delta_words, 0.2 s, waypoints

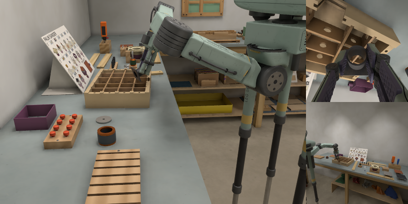R -47 318 1152, -37 91 -19, 45 0 -89, 34. Base. Camera 455, -1 38 93, 100 1 0

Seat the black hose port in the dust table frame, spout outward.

R right 14 away 18 tipnear 2 cw 8 tipleft 5 close 32 B500500500
